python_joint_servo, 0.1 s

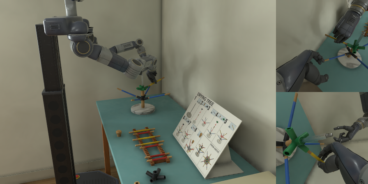R joints -12 63 -68 46 74 -43 -68, 561 216 207, 47 12 -88, -25 97 0, 6, tips 14 36 124, 24 56 125, 6 56 125, -10 43 56, -22 42 51. L joints 57 61 -53 55 75 -90 -35, 522 396 245, -31 -19 -93, -86 48 19, 43, tips 15 -18 125, 24 -76 125, 6 -76 125, -10 -40 66, -21 -39 60. Torso joints 690. Base. Camera 158 -1484 718, 15 94 -32, 99 -17 -3
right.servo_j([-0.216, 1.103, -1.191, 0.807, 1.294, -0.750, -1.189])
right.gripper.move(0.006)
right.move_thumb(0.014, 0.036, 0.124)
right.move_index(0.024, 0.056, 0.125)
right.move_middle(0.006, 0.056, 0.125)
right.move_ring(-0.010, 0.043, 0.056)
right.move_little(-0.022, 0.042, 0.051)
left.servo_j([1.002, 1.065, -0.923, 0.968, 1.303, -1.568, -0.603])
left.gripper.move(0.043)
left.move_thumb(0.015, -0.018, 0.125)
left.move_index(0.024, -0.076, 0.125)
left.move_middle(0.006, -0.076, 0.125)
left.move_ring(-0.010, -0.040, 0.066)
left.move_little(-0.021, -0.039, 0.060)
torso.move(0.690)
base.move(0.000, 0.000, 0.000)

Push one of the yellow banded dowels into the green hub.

right.servo_j([-0.196, 1.091, -1.216, 0.847, 1.278, -0.743, -1.158])
right.gripper.move(0.000)
right.move_thumb(0.015, 0.044, 0.121)
right.move_index(0.023, 0.052, 0.124)
right.move_middle(0.006, 0.052, 0.124)
right.move_ring(-0.011, 0.042, 0.056)
right.move_little(-0.021, 0.041, 0.051)
left.move_little(-0.021, -0.039, 0.059)
